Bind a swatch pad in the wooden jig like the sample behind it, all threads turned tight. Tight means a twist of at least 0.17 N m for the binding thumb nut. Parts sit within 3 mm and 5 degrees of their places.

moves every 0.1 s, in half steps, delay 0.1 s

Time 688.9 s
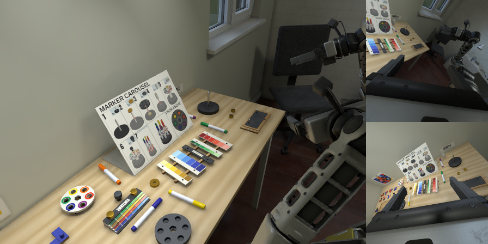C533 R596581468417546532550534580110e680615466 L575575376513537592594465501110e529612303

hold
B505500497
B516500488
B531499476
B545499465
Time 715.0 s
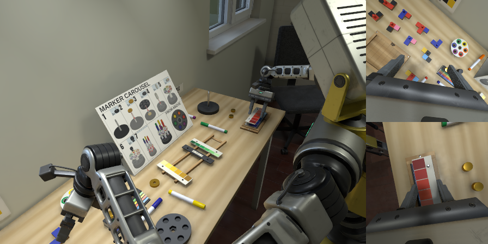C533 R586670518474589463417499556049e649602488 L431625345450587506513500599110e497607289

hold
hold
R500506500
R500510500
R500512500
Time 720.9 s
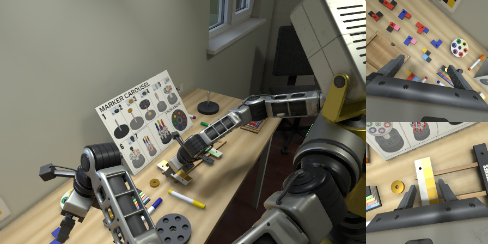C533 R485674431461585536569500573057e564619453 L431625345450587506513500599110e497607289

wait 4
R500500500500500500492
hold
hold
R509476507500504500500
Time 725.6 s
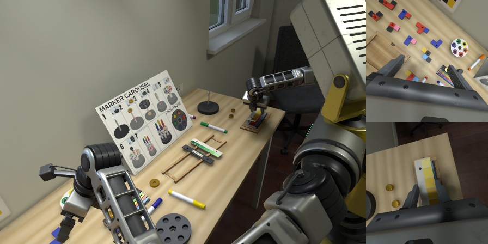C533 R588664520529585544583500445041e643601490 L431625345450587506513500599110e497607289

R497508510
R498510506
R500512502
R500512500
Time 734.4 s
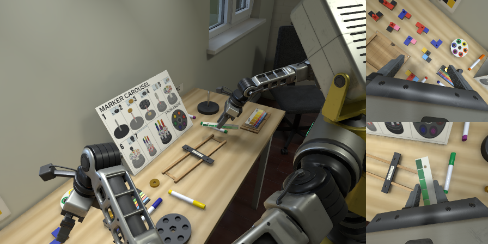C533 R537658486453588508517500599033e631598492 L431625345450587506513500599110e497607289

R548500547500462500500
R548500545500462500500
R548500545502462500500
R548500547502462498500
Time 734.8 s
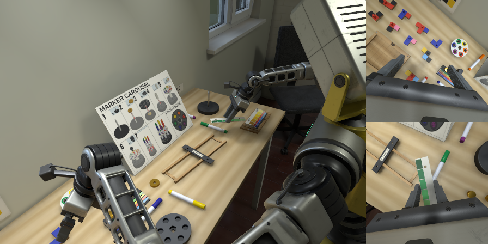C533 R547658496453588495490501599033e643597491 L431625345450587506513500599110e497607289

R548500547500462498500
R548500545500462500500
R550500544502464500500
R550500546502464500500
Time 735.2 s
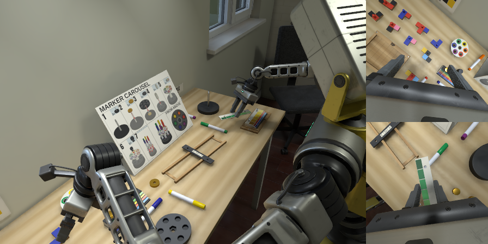C533 R557658506456588482463500593033e647598489 L431625345450587506513500599110e497607289

R550500546500462500500
R550500546500462500500
R550502546500462500500
R550504546502462500500
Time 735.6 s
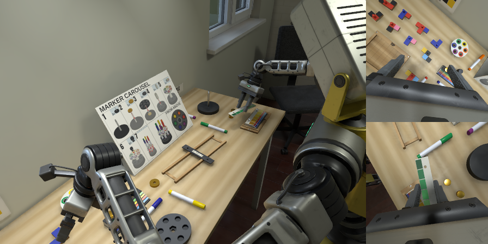C533 R568658516463588471439500579033e647598490 L431625345450587506513500599110e497607289

R548506545502464500500
R545510543500466498500
R534516531500472498500
R522520520502480500500
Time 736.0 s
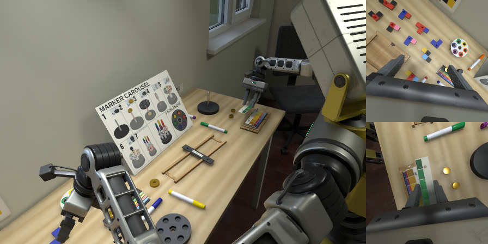C533 R578660525472588462421501561033e640600491 L431625345450587506513500599110e497607289

R511518511502490500500
R504516504
R500512500
R500506500
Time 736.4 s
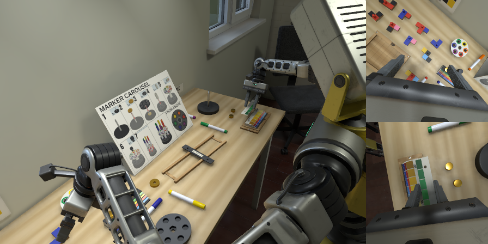C533 R580663527474588461417500555033e636602492 L431625345450587506513500599110e497607289

R500502500
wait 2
R500500500500498500500
hold
R500500500500500500500
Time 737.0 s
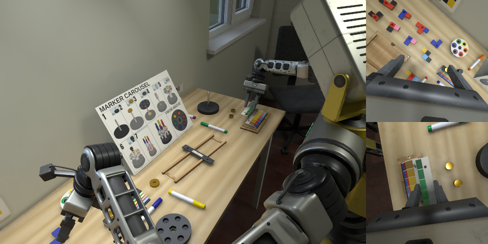C533 R580664527474588461417500555033e636602492 L431625345450587506513500599110e497607289

hold
hold
R505500488e516490499
R512500475
R516500467
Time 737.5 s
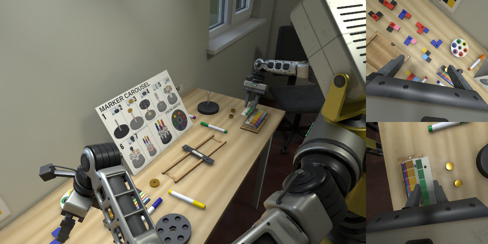C533 R581664526475588461416500555033e637601491 L431626345450587506513500599110e497607289

R518502467
R512506475
R507510485
R504512494
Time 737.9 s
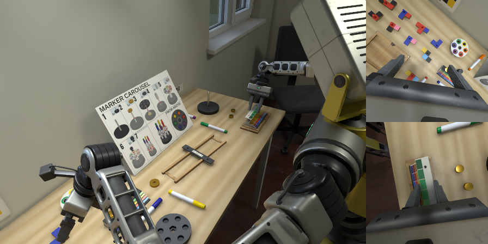C533 R584665520474588461417500555033e646600490 L431625345450587506513500599110e497607289

R502510498
R500510500
R498510502
R498510502
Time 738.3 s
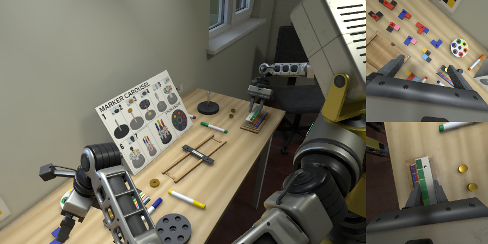C533 R584667519474588461417500555033e646600490 L431625345450587506513500599110e497607289

R498510502
R500506498
R502502496
R504500500
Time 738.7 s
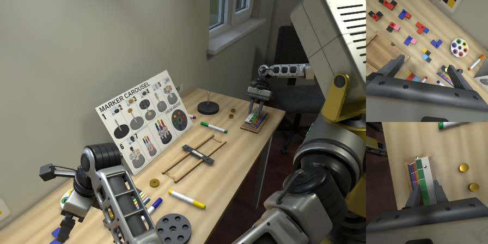C533 R584669519474588461417500555033e645601490 L431625345450587506513500599110e497607289

R502500504
R498502502
hold
R498502498
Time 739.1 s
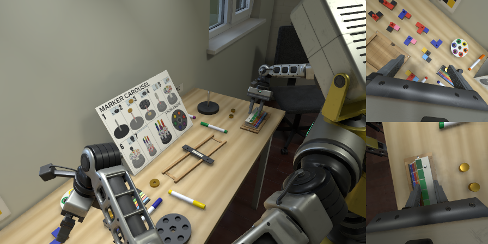C533 R585669519474588461417500555033e646601490 L431625345450587506513500599110e497607289

R502502496
R502504498
R500508502
R500508502
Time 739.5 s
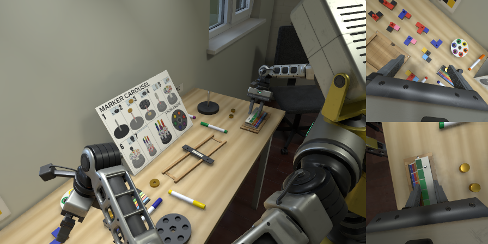C533 R584669519474588461417500555033e646601490 L431625345450587506513500599110e497607289

hold
hold
R500500500500502500510
R500500500500502500508
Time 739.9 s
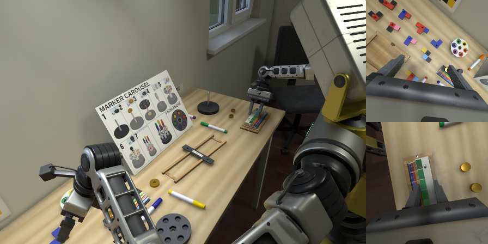C533 R584670519474588461416500555033e645601490 L431625345450587506513500599110e497607289

hold
hold
R500496500
R496480496500504500500
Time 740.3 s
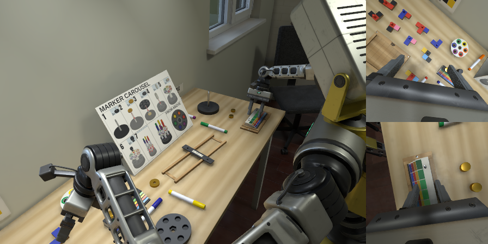C533 R584670519474588461417500556041e645601490 L431625345450587506513500599110e497607289

R487460491500508500500
R476448480500520500500
R466448471498530502500
R453458461498536502500
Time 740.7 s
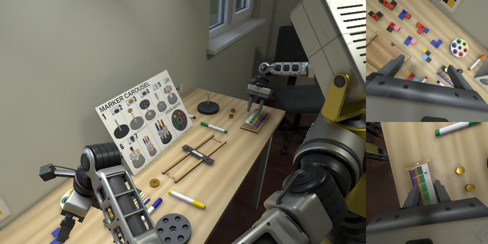C533 R582663517471588463421500562041e649599489 L431625345450587506513500599110e497607289

R446472456498536500500
R442484452498536500500
R442492452500538502500
R442500450500538502500
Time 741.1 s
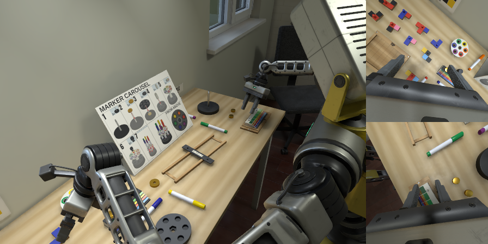C533 R571657508462588471441501580041e653597487 L431625345450587506513500599110e497607289

R442504450498538502500
R442504450498538502500
R444504452498538502500
R444504452498536500500e471496512
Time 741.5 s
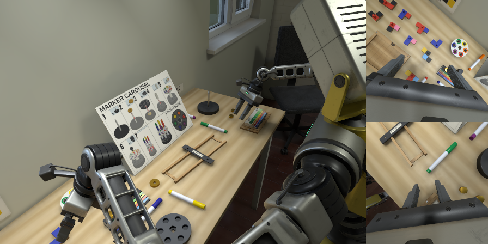C533 R558657497454587483465500594041e652598488 L431625345450587506513500599110e497607289

R442506452500536500500
R442504452500538502500
R446506450498538502500
R446506452498538502500
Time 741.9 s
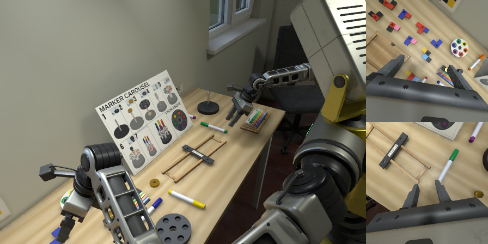C533 R546658486451587496492500600041e644598490 L431625345450587506513500599110e497607289

R444506454500538500500
R444504454500538500500
R444504452500538502500
R446506452500538502500
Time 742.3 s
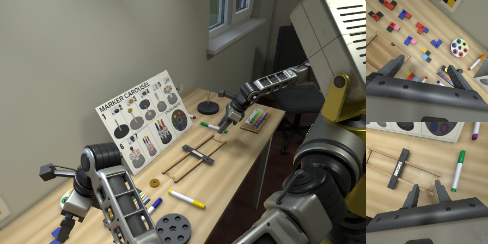C533 R534659476451587510519500598041e629600492 L431625345450587506512500599110e497607289

R448508452500538502500
R448510452500538502500e400512482
R448512452500538500500e400514474
R450514456500536500500e405520465
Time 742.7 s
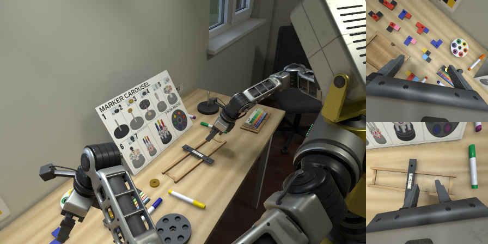C533 R523661465455586523546500589041e608604490 L431625345450587506512500599110e497607289

R455518459500534502500
R466516469500526502500
R478512478500516500500
R489506489500508500500
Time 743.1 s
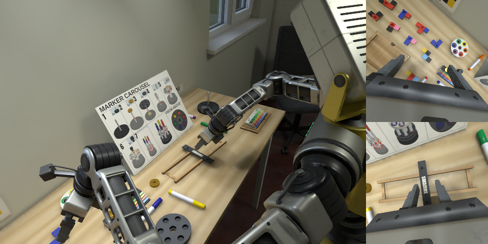C533 R513664456461586534566500575041e590609482 L431626345450587506513500599110e497607289

hold
hold
hold
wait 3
R494512504
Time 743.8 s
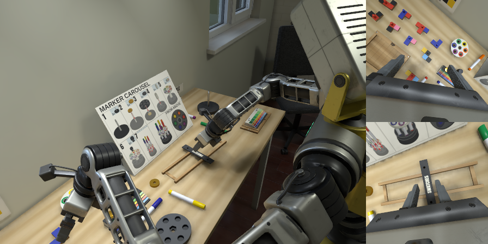C533 R512665455462586535569500573041e588610481 L431625345450587506513500599110e497607289

R491524509
R491532511
R491534509
R494530504
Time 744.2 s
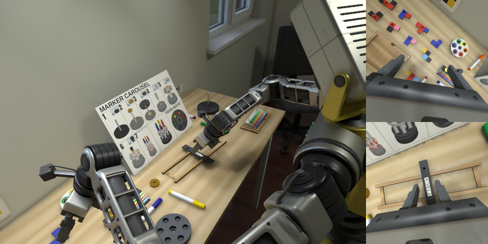C533 R510669456462586535569500573041e588612480 L431625345450587506513500599110e497607289

R498520502
R500510500
hold
hold
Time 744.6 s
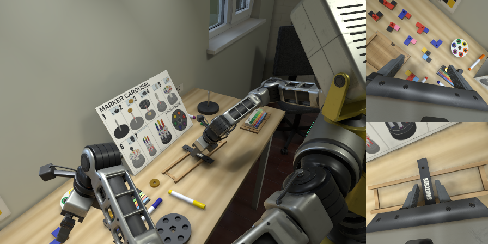C533 R509674457462586535569500573041e588614479 L431625345450587506513500599110e497607289

R500500500500500500478
hold
hold
hold
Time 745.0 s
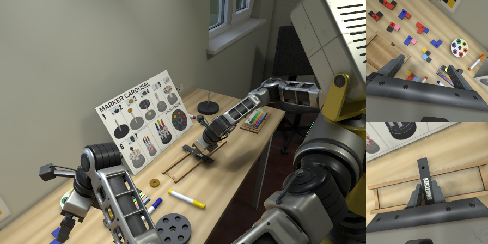C533 R509674457462586535569500573025e588614479 L431625345450587506513500599110e497607289

hold
R500500500500500500492
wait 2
R506476506500504500500
R515454513500510500500
R532440526500522500500
R549442538500534500500e526472522
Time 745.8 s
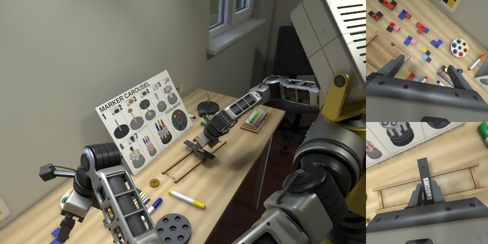C533 R512668459464586537572500569025e589612480 L431625345450587506513500599110e497607289

R564454551500538500500e536472525
R573472557500538498500
R579484560500538498500
R579492562500540500500
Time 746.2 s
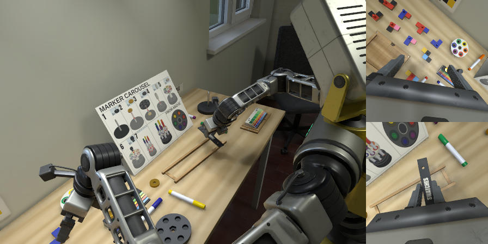C533 R526659470476586545589500546025e596607486 L431625345450587506513500599110e497607289

R581498560500540500500
R579500560500538498500
R579500560500538498500
R579500560502538500500
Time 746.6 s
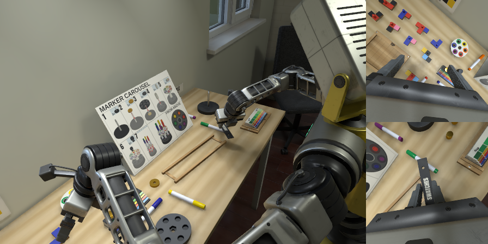C533 R543658483490586550598500519025e610606490 L431625345450587506513500599110e497607289

R581500558502538500500
R581500558500538500500e563486505
R581500558500540500500
R579498558500540500500
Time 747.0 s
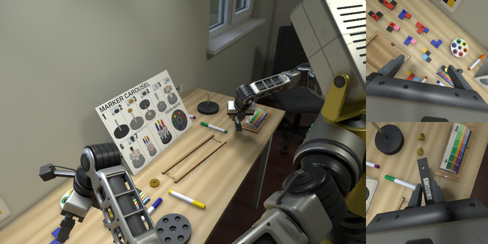C533 R560658496505586551599501490025e624605492 L431625345450587506513500599110e497607289

R579500558500538498500
R579502556500538498500
R576504554500536500500
R572508551500534500500
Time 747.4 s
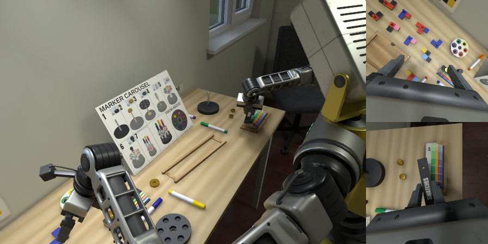C533 R577658509520586548592500462025e636603491 L431625345450587506513500599110e497607289

R555516540500528500500
R536520525500520500500
R517518511502512500500
R504514502
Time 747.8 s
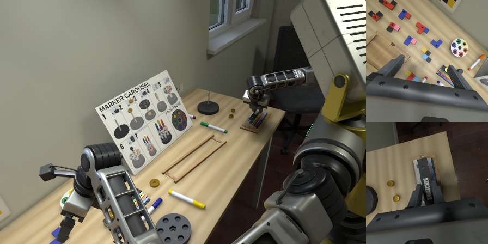C533 R588662517528586543583500445025e644602490 L431625345450587506513500599110e497607289

R498510500
R498506500
R500504500
hold
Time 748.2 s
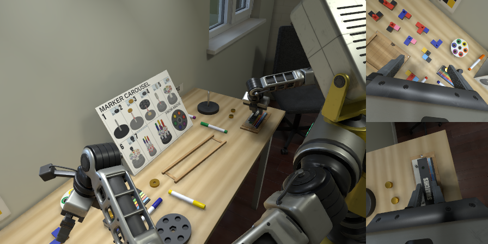C533 R588664517529585543583500444025e643603490 L431625345450587506513500599110e497607289

hold
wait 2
R497500510
R494502523
R490502529
